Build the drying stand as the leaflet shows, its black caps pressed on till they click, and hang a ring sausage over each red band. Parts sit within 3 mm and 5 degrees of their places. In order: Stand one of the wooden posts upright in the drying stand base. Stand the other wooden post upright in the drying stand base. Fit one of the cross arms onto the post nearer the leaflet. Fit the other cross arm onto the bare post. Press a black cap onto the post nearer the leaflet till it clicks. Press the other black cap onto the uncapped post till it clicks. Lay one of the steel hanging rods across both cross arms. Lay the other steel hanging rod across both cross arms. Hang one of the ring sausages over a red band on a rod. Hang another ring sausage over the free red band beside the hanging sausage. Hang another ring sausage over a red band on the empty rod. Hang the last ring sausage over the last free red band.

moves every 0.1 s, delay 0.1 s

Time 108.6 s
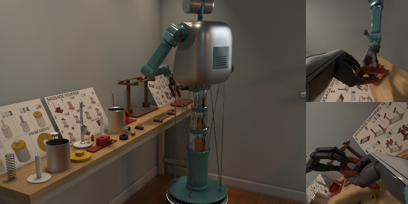C512 R550600874438505422423515562019t515530624i521564625m504564625e651555874 L541589872508588546448543426029t515475624i521430625m504432626e494553767

Lt500496500i500504500m500505500
Lt500501500i500504500m500499500
Li500504500m500499500
Li500504500
Lt500495499i500501500m500502500
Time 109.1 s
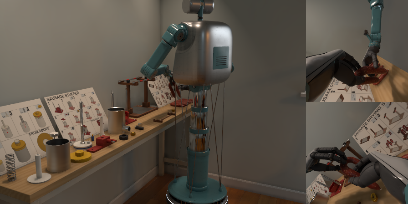C512 R550600874438505422423515562019t515530624i521564625m504564625e651555874 L541589872508588546448543426025t515475625i521436625m504434625e494553767

Lt501487498i500504499m500504499
Lt501481495i499508497m500506498
Lt501481494i499511496m500506497
Li499512496m500508497
hold
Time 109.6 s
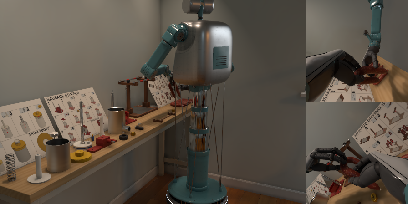C512 R550600874438505422423515562019t515530624i521564625m504564625e651555874 L541589872508588546448543426020t515471624i521436625m504435625e494553767

Lt502483495
hold
Rt501513497i500492498m500494498
Rt500504499i500497499m500498499
Rt500499500i500501500m500501500
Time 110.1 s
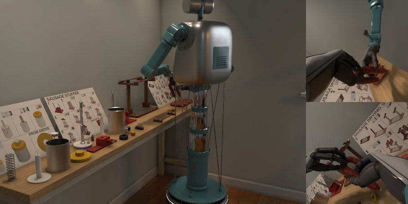C512 R550600874438505422423515562020t515529624i521564625m504564625e651555874 L541589872508588546448543426020t515471624i521436625m504436625e494553767

Ri500501500
Rt500499500i500502500m500502500
Rt500498500i500502500m500502500
Rt500494500i500506500m500506500
Rt500493500i500507500m500507500
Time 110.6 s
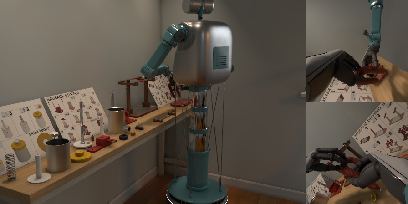C512 R550600874438505422423514562025t515527625i521567625m504567625e651555874 L541589872508588546448543426020t516471624i520436625m504436625e494553767

Ri500505500
hold
hold
hold
R501500501 L499498500
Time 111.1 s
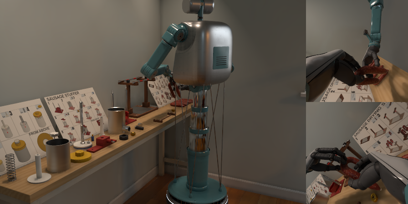C512 R550600874438505422423514562037t515520625i521573625m504573626e651555874 L541589872508588546448543426020t516471624i520436625m504437625e494553767

R507500508 L497493498
R514500517 L494486496
R519500525501502498500 L489477493
R521500527502505496500e515492503 L485470491498500500500t500482495m500506498
R515502519503510493500e520492496 L480466489496499500500
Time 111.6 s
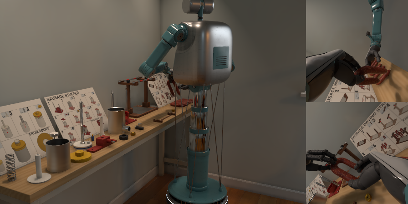C512 R556600882436507423424515564037t515520625i521573625m504573626e653553876 L537582869508589546448543426020t516471624i520436625m504437625e491551766

R506504507504513491500 L477465489495499501500
R501504500505515489500 L476465489494499502500
R499505498505515489500 L475466488494499502500
R498505498505515489500 L475466489494499501500
R497505498505515489500 L475467490494499501500
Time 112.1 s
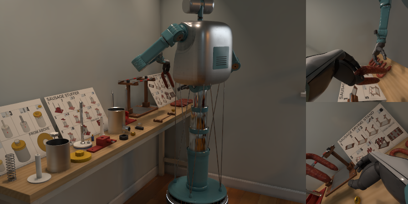C512 R557603886422527444448522583038t515520625i521573625m504573626e665549871 L523562862505593536449533421020t515471624i520436625m504436625e477538763

R497506498505515489500 L474466491495499501500
R497507499505515489500 L473467491496498501500
R496509500505514488500 L472467491497498501500
R495510501505514488500 L471468492498498501500
R494512505504514488500 L470469494500498501500
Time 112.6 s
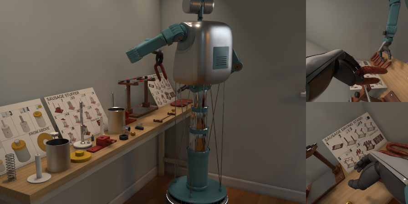C512 R556608886418546466474522594038t515520625i521573625m504573626e666550866 L510546858502595530450527418020t515471624i520436625m504436625e469527761

R494515507503513487500 L469470494500497501500
R494515511503513486500e481511500 L467473494500497502500
R494513512503513486500e478512500 L464477495500497503500
R493509513503513486500 L461482495499498505500
R493506513502513485500 L459487495498498506500
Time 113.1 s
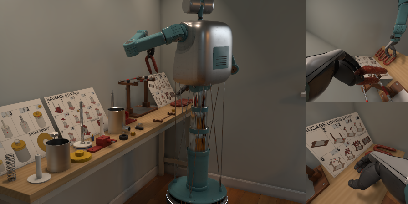C512 R553616892426566489503519598038t515520625i521573625m504573626e657556864 L492532855497595530453525415020t515471624i520436625m504436625e465516756

R493503512502512485500 L459493495497498507500
R493501512502512485500 L459497495496498508500
R493501513502513485500 L458501495496498509500e497488497
R492501513502513486500 L458503495496498509500e498491499
R492501513503512486500 L458505495495499509500e499495501
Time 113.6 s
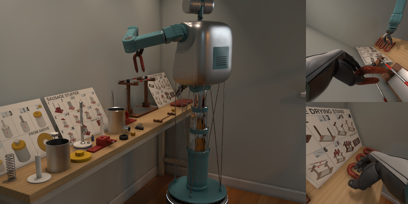C512 R549618900448585508532510594038t515520625i521573625m504573626e638564861 L467530851481596523453512412020t515471624i520436625m504436625e463509753

R493504512503512486500 L460507496495499509500e499496503
R494515510502510488500 L467511497496499508500
R496524507501508491500 L476515497497499506500
R498526504 L487516498
R499522501500501498500 L496514499
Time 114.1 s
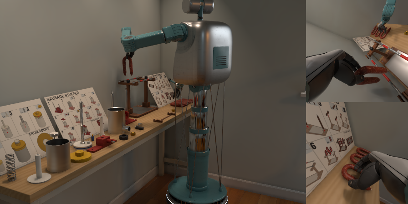C512 R547625905466592517547500588038t515520625i521573625m504573626e623565860 L452536849470594516454501411020t515471624i520436625m504436625e463509754

R500513500 L501508500
L501503500500500501500
hold
hold
hold
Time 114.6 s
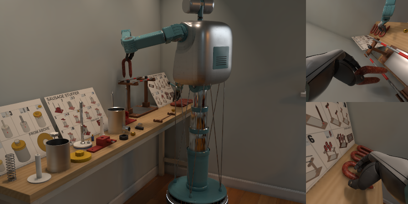C512 R547630905467593517547500588038t515520625i521573625m504573626e620565859 L452539849469594516454500411020t515471624i520436625m504436625e463510753

hold
hold
hold
hold
hold
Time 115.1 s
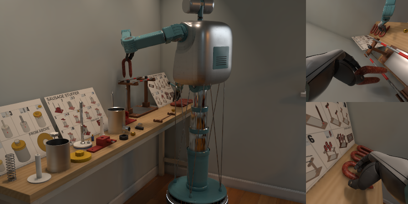C512 R547630905467593517547500588038t515520625i521573625m504573626e620565859 L452539849469594516454500411020t515471624i520436625m504436625e463510753

hold
hold
R504505505e502500505 L502508499501501501500
R507511510e502499507 L504519499501502502500
R507519510500501500500e498499505 L503531499
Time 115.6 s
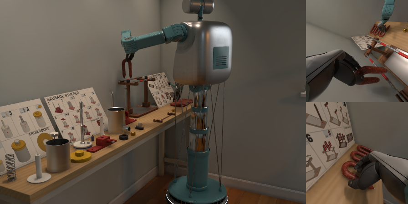C512 R548631907467593517547500588038t515520625i521573625m504573626e620565860 L452542849469593517453500412020t515471624i520436625m504436625e464511753

R505524507 L501538500
R502522504 L499544500501500500500t502482495
R500516501 L500545500
R500509499 L500543500
L500539501
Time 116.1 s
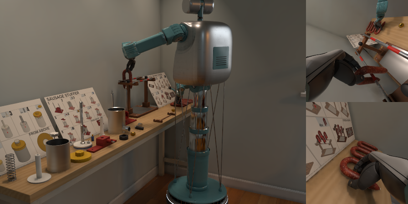C512 R550642909467593518548500588038t515520625i521573625m504573626e616564861 L452565849468593518452501412020t515471624i520436625m504436625e467520751

L499530500
L499520500
L499509501
L499503501
L498501501
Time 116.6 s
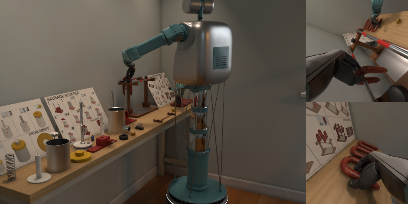C512 R550642909467593518548500588038t515520625i521573625m504573625e616564861 L452575850468593518452501412020t515471624i520436625m504436625e469524752

L497501501
L497500501
hold
hold
hold
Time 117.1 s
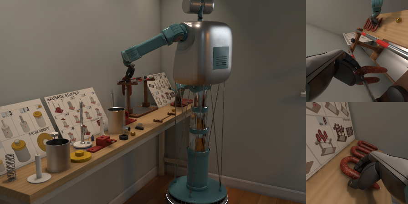C512 R550642909467593518548500588038t515520625i521573625m504573625e616564861 L451575850468593518452501412020t515471624i520436625m504436625e469524752

Rt500506500i500496500m500495500 Lt501491498i500506499m500504499
L500500500t500499500i500501500m500501500
Rt500506500i500496500m500495500 Lt500501500i500499500m500499500
Rt500505500i500496500m500494500 Lt500501500i500499500m500498500
Rt500505500i500496500m500495500 Lt500502500i500498500m500497500
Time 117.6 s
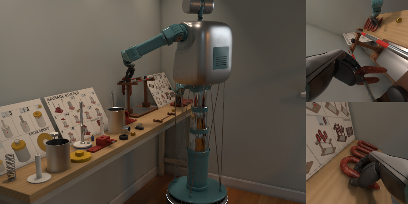C512 R550642909467593518548500588027t515526625i521569625m504568626e616564861 L451575850468593518452501412023t515473625i521435625m504435626e469524752

Rt500505500i500496500m500494500 Lt500502500i500497500m500497500
Rt500500499i500496500m500500499 Lt500509500i500490500m500492500
R500501500t500504499i500499500m500498499 Lt500512500i500487500m500488500
Rt501511497i500495499m500496498 Li500490500
Rt502518495i500491497m500493498
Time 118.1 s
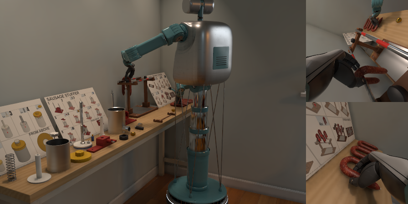C512 R550642909467593518548500588023t515527624i521565626m504565625e616564861 L451575850468593518452501412044t515483625i521423626m504425626e469524752

Rt502520494i500489497m500493498
Rm500492497
hold
hold
R500494500 L502494499
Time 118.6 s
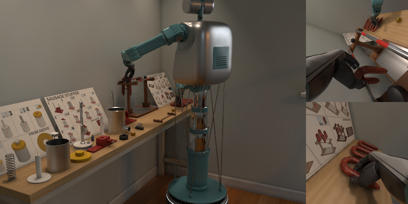C512 R550642909467593518548500588019t515530624i521564625m504564625e616564861 L451575850468593518452501412050t515486625i521421625m504421626e469524752

R500483500 L506484497
R501471500500499502500 L513474497500501499500
R502461500500497505500 L523468499501504496500e495487494
R502463500499494508500 L532473505503507493500
R502475499498491512500e535495510 L538485513505511490500
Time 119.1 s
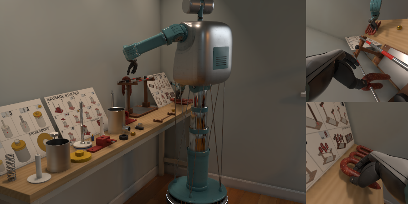C512 R550627909460591515544504590019t516530624i521565625m504564625e627565862 L460563850474594522448505415050t515486625i521421625m504421626e467520750

R503485498498489515500 L542496518506513488500
R503489498498488516500 L543500519506514487500
R503488496499488516500t500517495i499489496m501493498 L545502518506514487500
R503486493499488515500 L548502516506515488500
R502483488499488515500 L550503514506515488500
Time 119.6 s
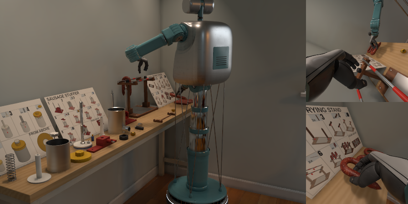C512 R551620907438578503523515596019t516530624i521565625m504564626e642561866 L482562859499594534433525430050t515486625i521421625m504421626e469525756

R502479483499488516500 L550502513506514488500
R502473477500488516500 L550501512506514487500
R501467471500488516500e528488496 L549498510506514487500
R500463466501488516500e526488493 L547495509507513487500
R500462465501489516500 L546493509507513487500
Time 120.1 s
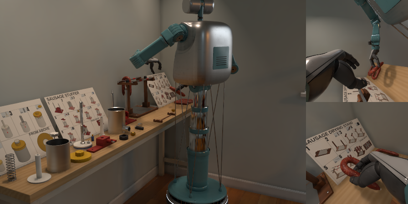C512 R551603892418555485494518598019t515530624i520565625m504564626e661554865 L512562866533585541426550455050t515486625i521421625m504421626e477537768

R500462466501489516500 L544497511507512488500
R500464469501490516500 L543505513506510490500e520516523
R500469474500491514500 L535512514504507493500
R500477481500494510500 L523516512
R500486489500496506500 L512513508
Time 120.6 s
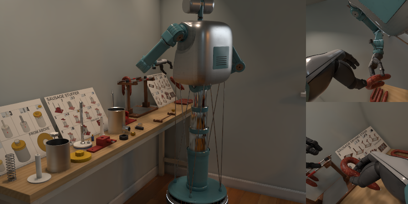C512 R551586878411535471475514596019t515530624i520565625m504564626e668551858 L532563872552575541429565471050t515486625i521421625m504421626e485544777

R499494495500498503500 L504506503
hold
hold
hold
hold
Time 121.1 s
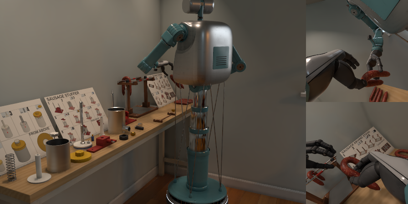C512 R550583876410532469472513595019t515530624i520565625m504564626e670551855 L534566874552575541429565471050t515486625i521421625m504421626e488546779

hold
hold
L502505502499499499500t500493500i500505500m501506500
L506511505498499499500
Rt499516495 L510516507498499499500t500493500i500505500m500506500
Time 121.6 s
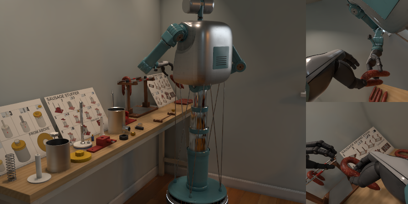C512 R550583876410532469472513595019t515530624i520565625m504564626e669551855 L535568874552575541430565470042t515481625i521424626m504425626e489547780

L510517509499499499500t500495500i501505500m500506500
L509515508t500495500i501505500m500506500
L507510505t500495500i500505500m500506500
L504505502t500495500i500505500m500506500
L501502501t500495500i500506500m500506500
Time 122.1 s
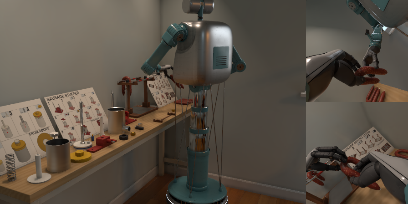C512 R550583876410532469472513595019t515530624i520565625m504564626e669551855 L539574878552575540431565469027t515474625i521431626m504434626e493549783

Lt500494500i500506500m500506500
Lt500499499i500506500m500501499
Lt500497499i500501500m500503499
Lt500490497i500504498m500505498
Lt501482495i499508497m500507498
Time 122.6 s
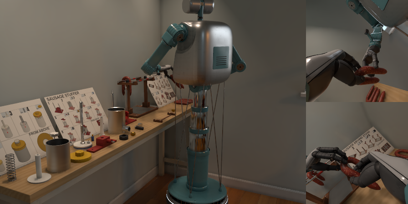C512 R550584876410532469472513595019t515530624i520565625m504564626e669551856 L539575878552575541431565469023t515474625i521436626m504436626e493549783

Lt502478494i499512496m500508497
Rt499512497i500491498m500495498
Rt500504499i500497499m500498499
Rt500499500i500501500m500501500 Lt501481494
Rt500499500i500501500m500501500
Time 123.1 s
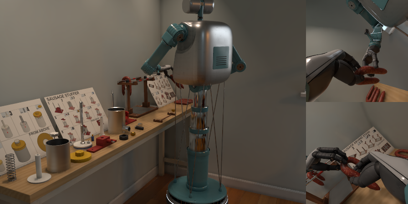C512 R550583876410531469472513595021t515529624i520566625m504565626e669551856 L539575878552575541431565469020t515471624i521436625m504437626e493549783

Rt500498500i500502500m500502500
Rt500498500i500502500m500502500
Rt500494500i500506500m500506500
Rt500493500i500506500m500507500
Ri501504500
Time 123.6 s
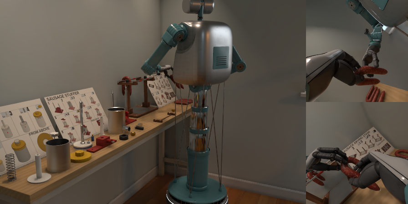C512 R550583876410531469472512595030t515525624i520570625m504570626e669551855 L539575878552575540431565469020t515471624i521436625m504437626e493549783

hold
hold
Rm500500499
R502499500 L499498500
R510497503 L494493499
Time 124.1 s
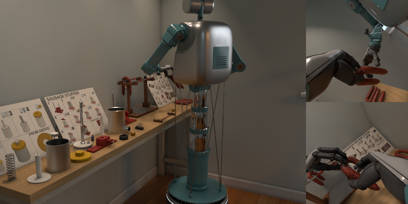C512 R551583876410531469472512595037t515521624i521573625m504573625e670551855 L539575878552575540431565469020t515471624i521436625m504437626e493549783

R519494507 L487485498500499500500
R528494513501502498500 L478475497500497502500
R530497517501504495500e522479504 L473468496500494504500
R518509519501507491500e509489511 L471465495499490506500e472480483
R503521520501510488500e493503515 L471464496499488508500
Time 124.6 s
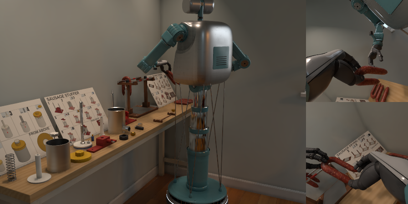C512 R562582882411537473476513596037t515521624i521573625m504573625e678543856 L529563877546577543430562464020t515471624i521436625m504437626e487545780

R494527522502512486500e482513515 L470464498499487510500
R492528524502512485500 L469463499498487510500
R493529528501512485500 L468463502496488511500
R494530533501512485500 L467465504495489511500
R494530537501512485500 L465467506494490511500
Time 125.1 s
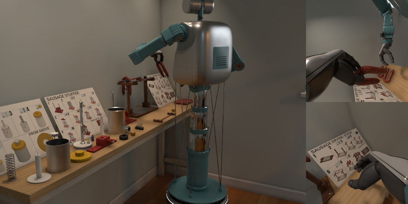C512 R560597896419559493501513599037t515521624i521573625m504573625e669549863 L511545876520586547430546445020t515471624i521436625m504437626e473530774

R495529539501512484500 L462470507493490511500
R497526539500512484500e467512514 L460476505492489511500
R499522538500512485500e467510515 L459482502492489510500
R500518535500511485500 L458489499492488510500
R501514532500511484500 L457495497492488510500
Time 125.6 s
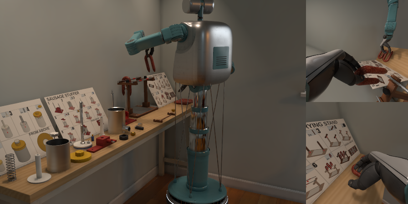C512 R559613919441580510527508596037t515521624i521573625m504573625e649557871 L487532878491594534437522425020t515471624i521436625m504437626e466512778

R502510531499511484500 L455499496492488510500
R503511529499510484500 L455503495492488509500
R503520523500508487500 L459508495493488508500
R502529516500506491500 L467513496494490507500
R501529508500503495500 L481516497
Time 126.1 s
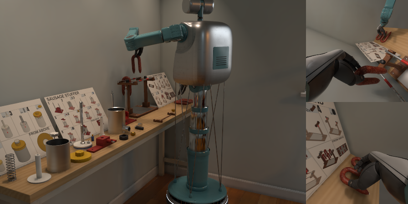C512 R561622932463592516543501590037t515521624i521573625m504573625e635559874 L466534875473594519452503413020t515471624i521436625m504437626e464507778

R500523502e487501500 L494516499499498502500
R500513500 L500510500
L501503500
hold
hold
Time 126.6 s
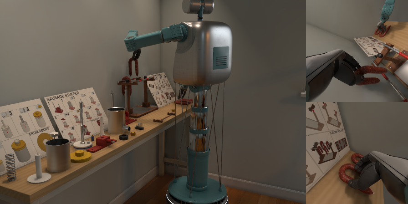C512 R561630933466593517544500590037t515521624i521573625m504573625e629560874 L463540875470594516454500411020t515471624i521436625m504437626e465509777

hold
hold
hold
R500507500 L501507499501503500500
R500514499 L502517499502505500500
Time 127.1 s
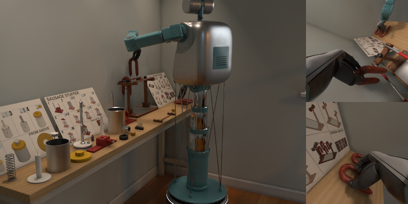C512 R561631933466593517544500590037t515521624i521573625m504573625e628560874 L463541875470594517453501412020t515471624i521436625m504437626e465509777

R499520499 L501530499e502512494
R500523499 L500539500e503514496
R500521500 L500545500
R500515500 L500546500
R500507500 L500544500
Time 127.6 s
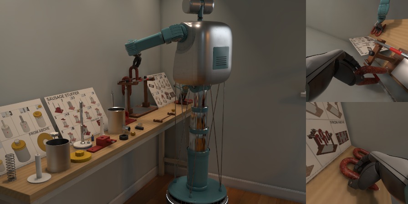C512 R561641933466593517544500590037t515521624i521573625m504573625e622561873 L463561875471594518451502413020t515471624i521436625m504437626e467518775

L499540500t500482494m501509496
L499530500
L500520500
L501509500
L500502500
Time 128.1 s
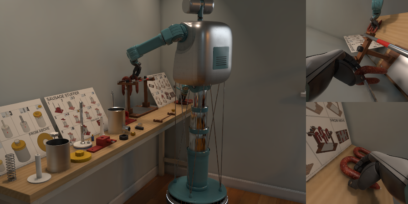C512 R561642933466593517544500590037t515521624i521573625m504573625e622561872 L463576875471594518451502413020t515471624i521436625m504437626e470524775

hold
hold
Rt500505500i500495500m500496500 L500500500t500491498i500506499m500504499
Lt500499500i500501500m500501500
R500501500t500505500i500495500m500496500 Lt500501500i500499500m500499500
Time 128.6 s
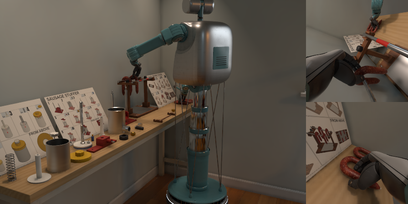C512 R561641933466593517544500590033t515523624i521570625m504571625e622561872 L463576875471594519451502413021t515472624i521436626m504436626e470524775

Rt500504500i500495500m500496500 Lt500501500i500498500m500498500
R500500500t500504500i500495500m500496500 Lt500501500i500498500m500498500
Rt500504500i500495500m500496500 Lt500502500i500497500m500497500
Rt500499500i500500499m500496500 Lt500508499i500492499m500491499
Ri500501500m500496501 Lt500513500i500487500m500487499
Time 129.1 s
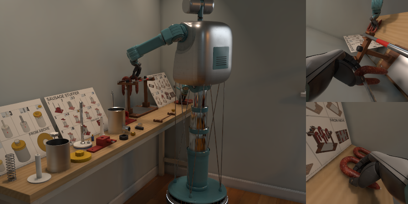C512 R561642933466593517544500590023t515527625i521565626m504566625e622561873 L463576875471594519451502413027t515475625i521433626m504433626e470524775

Rt500504499i500496499m500500499 Lt500510500
Rt501513497i499491498m500499499 Li500494500
Rt501519495i499487497m500497498
Ri499489497m500496499
hold
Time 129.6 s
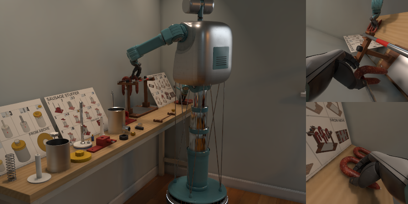C512 R561642933466593517544500590020t515529624i521564626m504565625e622561872 L463576875471594519451502413050t514486625i521421625m504421625e470524775

Ri500488496m500495498
R500494500t502516495 L502494499
R500484500 L505484497
R500472499500500501500t502517495i499488496 L512474496500502499500
R501461497500498503500e527496505 L521468495501505496500
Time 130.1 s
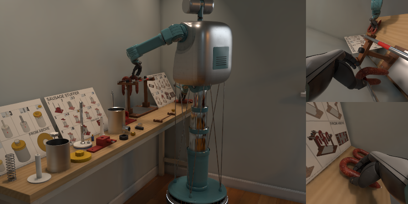C512 R561637933466593517544500590019t515529624i521563625m504564625e624561873 L464571874471594519450502413050t514486625i521421625m504421625e469523774

R501461493499496507500e534494505 L529473497503508493500
R501470488498493512500 L535486502504511490500
R501479484498491515500 L539497505504514488500
R501482483498490516500 L540500507505515487500
R501483481498490517500 L542500508505514487500
